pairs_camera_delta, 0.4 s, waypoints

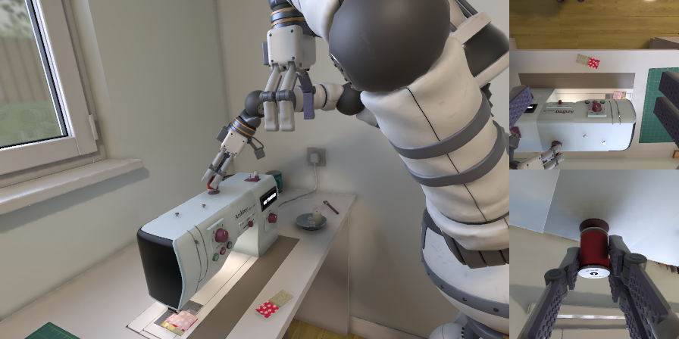R -113 21 784, -53 80 27, -5 28 -96, 29. L 71 -77 488, 9 96 28, -49 28 -82, 120. Camera 489, -9 -96 -28

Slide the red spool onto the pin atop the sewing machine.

R: position x=+2 y=+10 z=+2 grip=+18
